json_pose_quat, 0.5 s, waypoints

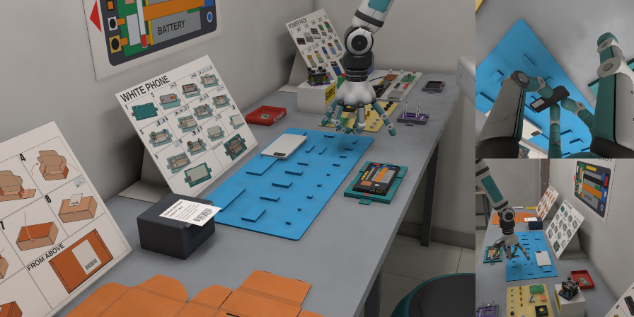R 439 -4 65, 2 -1 -100, 36 93 0, 21, tips 0 -19 132, 98 -32 141, 10 15 132, -11 15 132, -98 -32 141. Base. Camera 519 1361 576, 16 -90 -39, -99 -15 -6
{"arm": {"position": [0.439, -0.004, 0.065], "rotation": [0.009, 0.184, 0.983, -0.004], "gripper": 0.021, "thumb": [0.000, -0.019, 0.132], "index": [0.098, -0.032, 0.141], "middle": [0.010, 0.015, 0.132], "ring": [-0.011, 0.015, 0.132], "little": [-0.098, -0.032, 0.141]}, "base": [0.000, 0.000, 0.000]}

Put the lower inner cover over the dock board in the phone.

{"arm": {"position": [0.362, 0.116, 0.066], "rotation": [-0.001, 0.169, 0.986, -0.001], "gripper": 0.017, "thumb": [0.000, -0.017, 0.131], "middle": [0.010, 0.013, 0.130], "ring": [-0.010, 0.014, 0.131]}}
